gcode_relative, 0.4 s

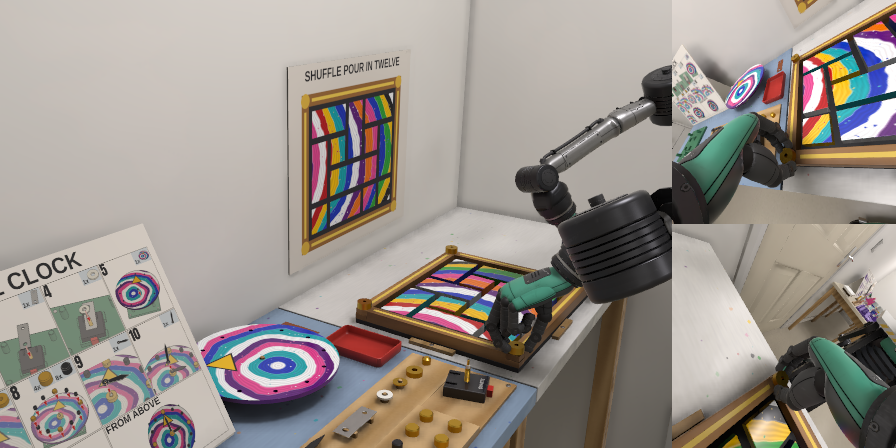R 373 -160 43, -2 -2 -100, -85 -52 3, 18, tips 12 31 124, 24 64 125, 7 65 125, -10 40 63, -21 39 57. L 377 178 45, 2 2 -100, -90 -43 -3, 18, tips 15 -29 124, 24 -62 125, 6 -63 125, -10 -41 64, -21 -39 58. Base. Camera 48 1185 574, 52 -79 -32, -83 -56 1

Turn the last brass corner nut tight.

T1 G91 G1 X-0.8 Y-0.6 Z0.2 A0.0 B-0.1 C-45.6 S0.0
T1 M100 (thumb) 4.7 2.2 -0.6
T1 M100 (index) -0.6 -2.4 -0.6
T1 M100 (middle) -0.4 -0.9 -0.1
T1 M100 (ring) 0.1 -0.1 -4.2
T1 M100 (little) 0.5 1.1 -2.3
T2 G91 G1 X-1.7 Y1.4 Z-1.6 A0.0 B1.0 C-45.6 S3.3
T2 M100 (thumb) -0.2 -1.1 -0.7
T2 M100 (index) -0.8 1.2 0.0
T2 M100 (middle) 0.7 1.3 -0.6
T2 M100 (ring) 0.1 0.0 -3.1
T2 M100 (little) 0.4 -0.8 -2.3
M100 (base) 0.2 0.3 0.0
